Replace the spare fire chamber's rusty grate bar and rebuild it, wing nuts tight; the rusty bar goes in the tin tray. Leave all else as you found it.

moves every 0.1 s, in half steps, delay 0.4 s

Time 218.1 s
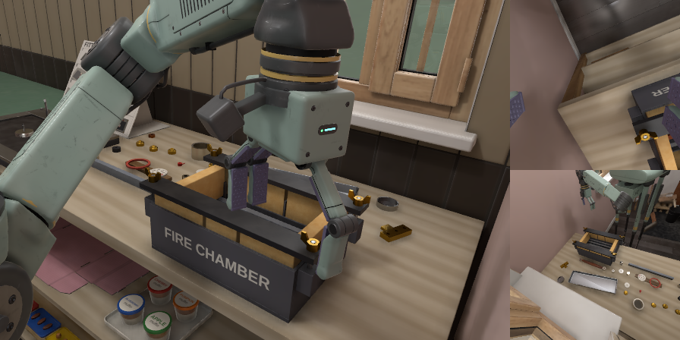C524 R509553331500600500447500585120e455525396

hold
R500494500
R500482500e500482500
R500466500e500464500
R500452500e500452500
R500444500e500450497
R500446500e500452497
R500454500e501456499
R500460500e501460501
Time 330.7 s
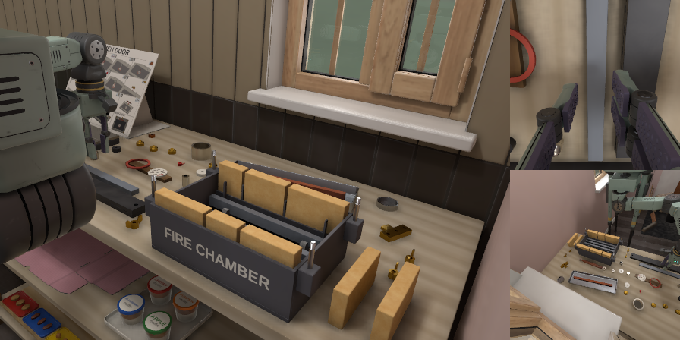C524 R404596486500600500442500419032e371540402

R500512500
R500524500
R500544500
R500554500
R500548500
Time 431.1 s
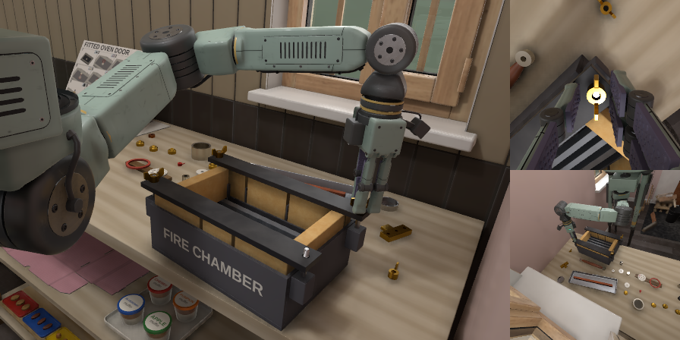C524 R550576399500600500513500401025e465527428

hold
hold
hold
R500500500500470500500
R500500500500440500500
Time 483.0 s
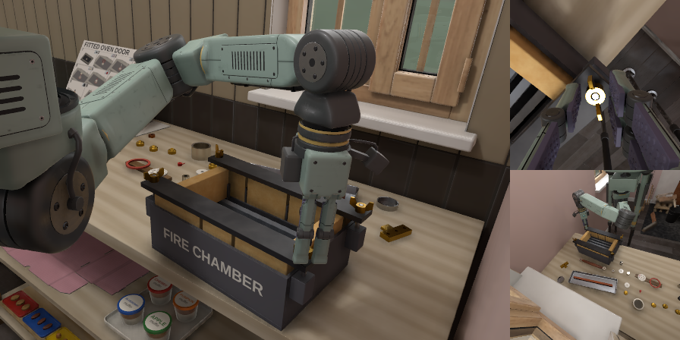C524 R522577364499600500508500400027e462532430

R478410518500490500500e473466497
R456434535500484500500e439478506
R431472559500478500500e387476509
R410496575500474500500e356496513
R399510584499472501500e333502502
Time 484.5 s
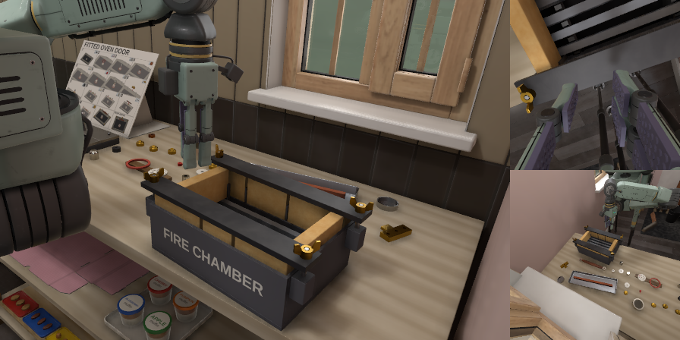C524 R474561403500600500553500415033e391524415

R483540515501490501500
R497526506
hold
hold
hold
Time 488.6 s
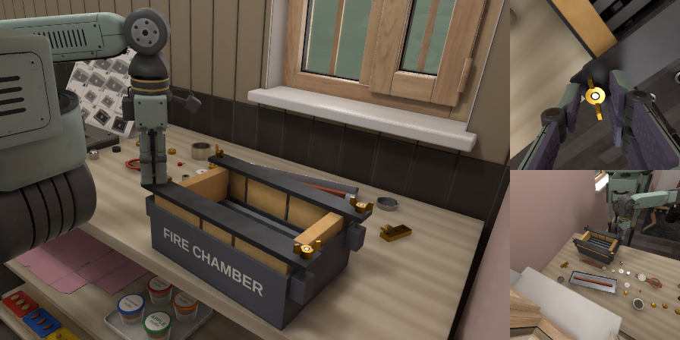C524 R457577417499600500522501402027e370531398

R500484500
R500464500499500499500
R501440501499498499500
R501426501500492500506
R510428510500472500500
R519440521500448500500
R531464537500434500500e534454513
R538484550500430500500e541472530
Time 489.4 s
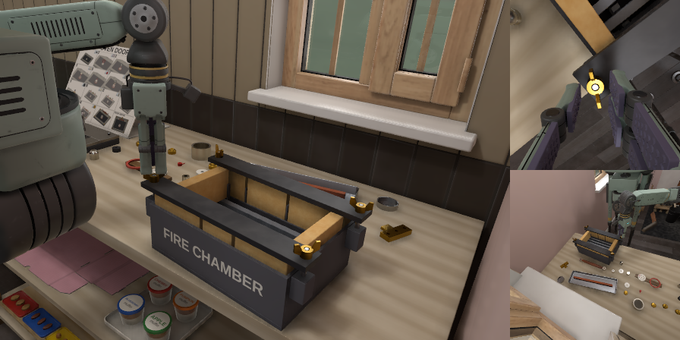C524 R457570417500600500523500403027e371528397

R544500555500430500500e545492545
R546510557500428500500e545498545
R547512555501430499500e545488534
R546512557503430500500e545492534
R546512557503428500500e545500537
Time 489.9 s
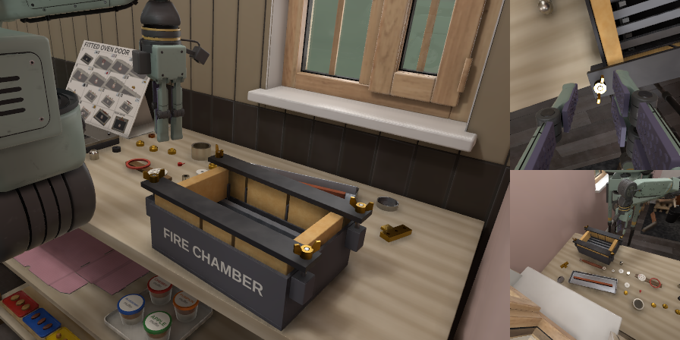C524 R463558424500600500561500421033e378517399

R546514557501428499500e548502537
R546516557501428499500e548512540
R545518554503430500500e549508535
R538532544500434500500e539506526
R528542535500438500500e525514520
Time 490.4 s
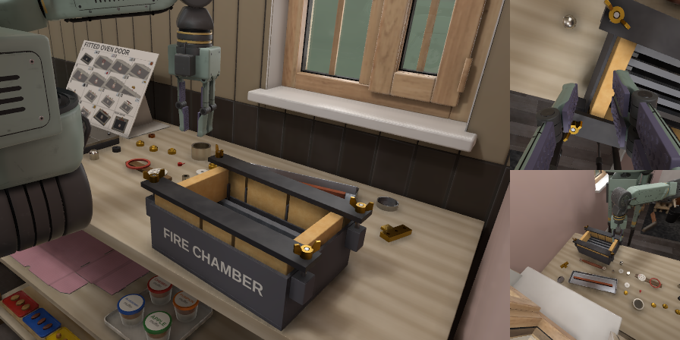C524 R474560439500600500596500473033e390515410

R513542518501456499500e512528519
R504534507503474500500e500532514
R500518500
R500506500
R500500500
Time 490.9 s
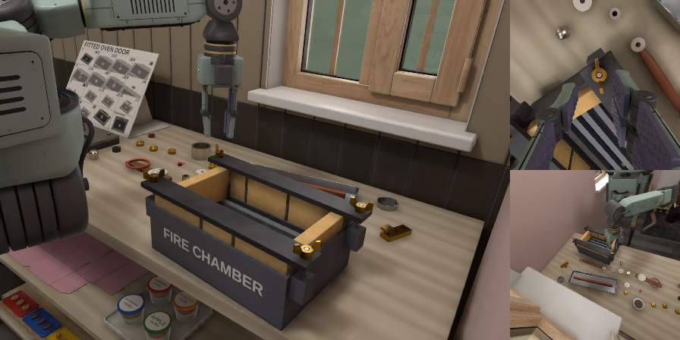C524 R484567451500600499595501532033e401517418

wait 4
R499500501
hold
hold
hold
R500512497
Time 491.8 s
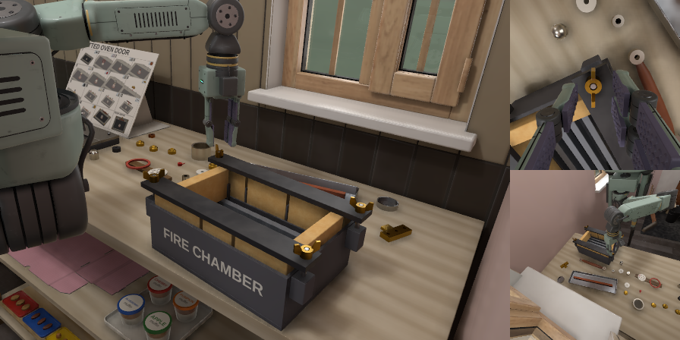C524 R485571452500600500590500543033e401521420

R500522497499500499500
R499530499
R499526501
R500516500
hold
hold
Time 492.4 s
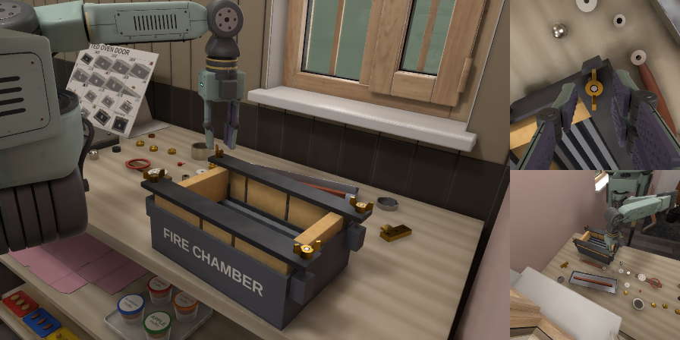C524 R485573452500600500591500543033e401522420

R500500500500500500467
hold
hold
hold
hold
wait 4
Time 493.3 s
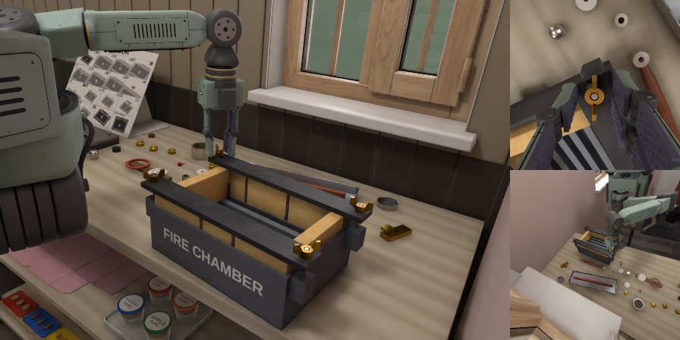C524 R485577452500600500590500543033e400524420

hold
hold
hold
hold
hold
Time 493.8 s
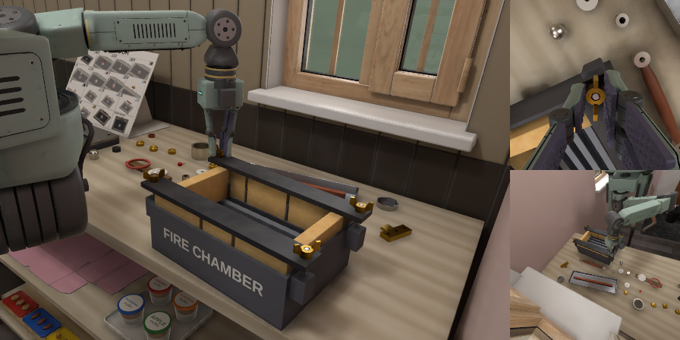C524 R484577452500600500590500543016e400524420

R501500501500532500500
R501500501500562500500
R501500501501578499500
R501500501501580499500
R501500501501582499500
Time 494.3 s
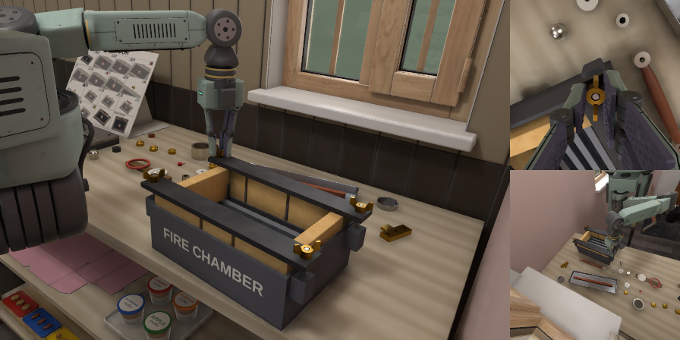C524 R484577452500600500591500541016e400524420

R500500503500578500500
R500500503500562500500
R500500503500542500500
R500500503500532500500
R500500500500494500500
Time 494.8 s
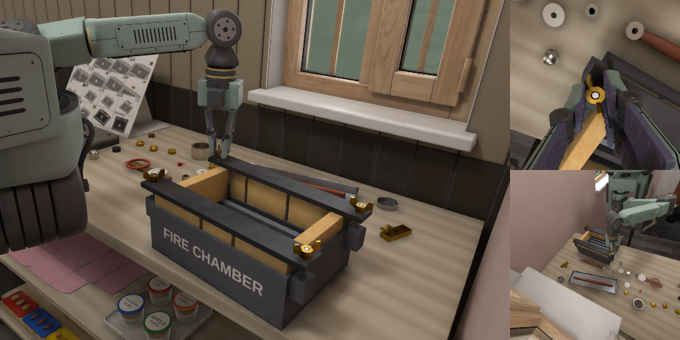C524 R484577451500600500597500476015e400529422

hold
hold
hold
hold
R500500500500498500512
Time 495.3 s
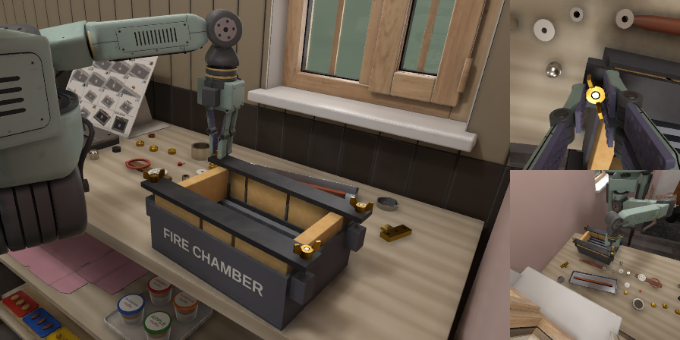C524 R484577451500600500590500457015e400531423

hold
hold
hold
hold
hold
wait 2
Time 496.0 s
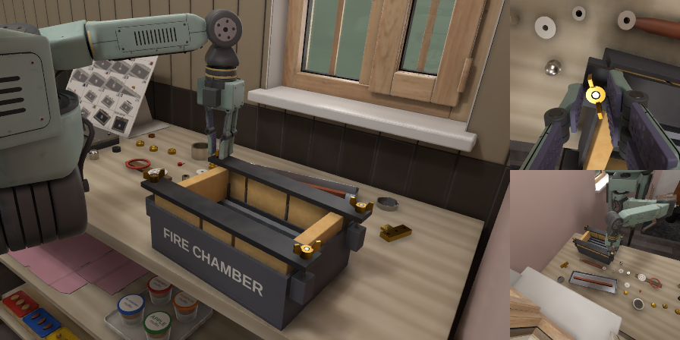C524 R484577451500600499591500458026e400530423

R500500500500500500473
hold
hold
hold
hold
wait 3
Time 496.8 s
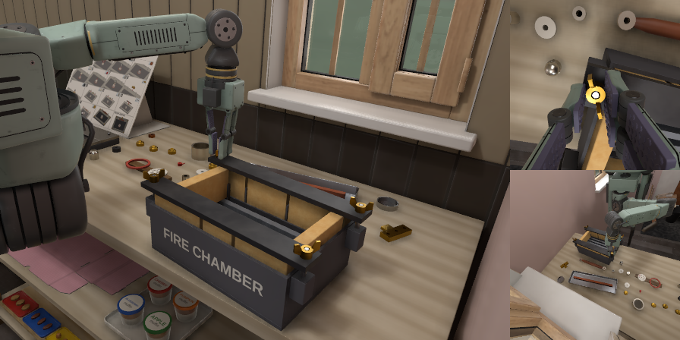C524 R484577451500600499591500458016e400530423

hold
hold
R500500500500514500500
R500500500500530500500
R500500500500540500500
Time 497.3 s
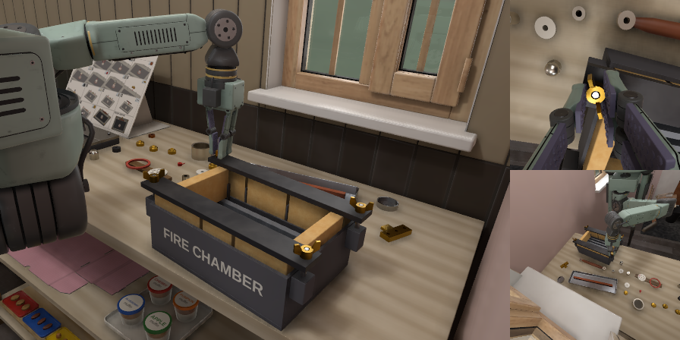C524 R484577451500600500591500458015e400530423

R500500500500542500500
R500500500500534500500
R500500500500524500500
R500500500500498500500
hold
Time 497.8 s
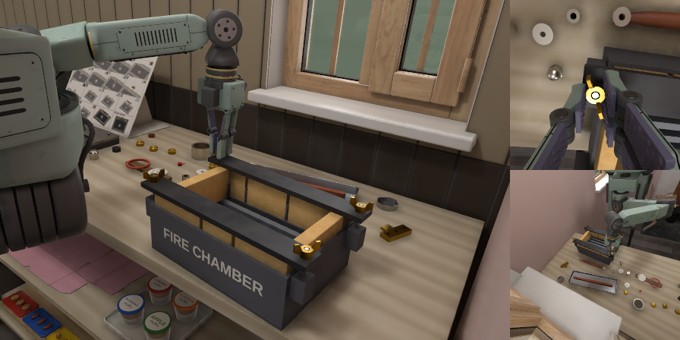C524 R484577451499600500583500445015e400531423

hold
hold
hold
R500500500500498500512
hold
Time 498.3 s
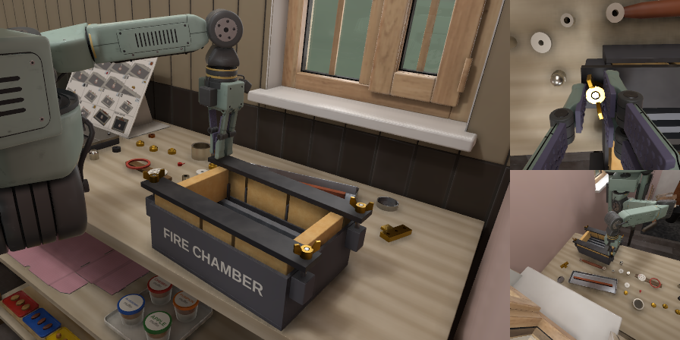C524 R484577451499600500576500436015e401532423

hold
hold
hold
hold
R500484500
R500464500500500497500
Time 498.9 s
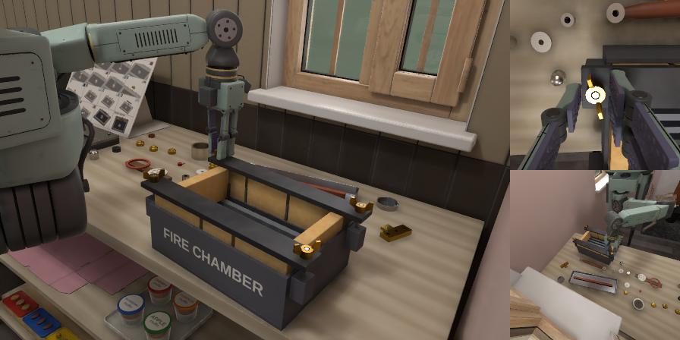C524 R484577451499600500577501436028e401532423

R500434497
R495412490500500500540
R485410464500500500540
R474418437500500500540
R465428420500500500540
R464430419499500501540
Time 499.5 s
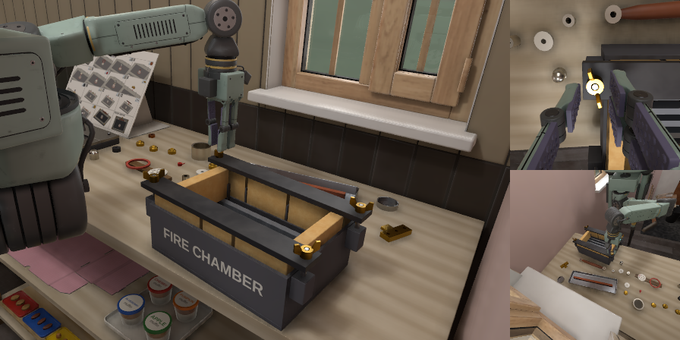C524 R484570451501600500577499436027e401529423

R473448436499500501540
R480466457499500501535
R491486480
hold
hold
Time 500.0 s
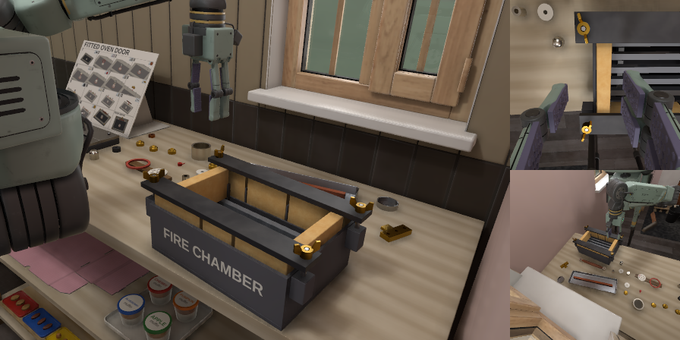C524 R478549436501600501577500436056e395518415

hold
hold
hold
hold
hold
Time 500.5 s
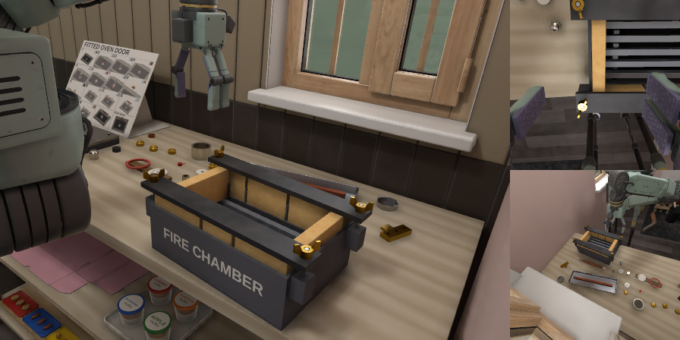C524 R476545431500600500577500436091e393516413

hold
hold
hold
hold
hold
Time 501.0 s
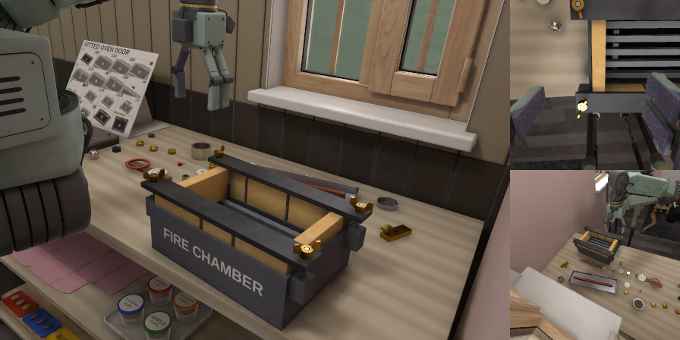C524 R476545431500600500577500436091e393516413

hold
hold
hold
hold
hold
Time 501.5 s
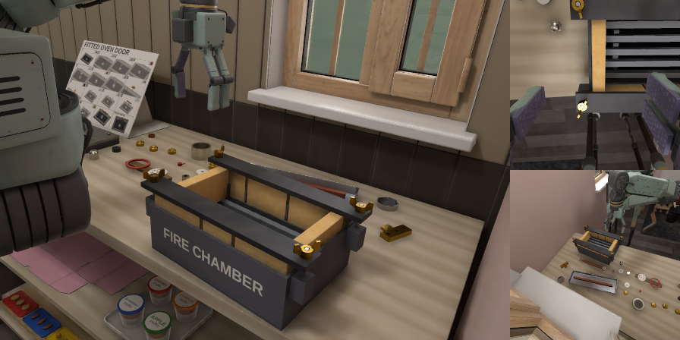C524 R476545431500600500577500436091e393516413

done
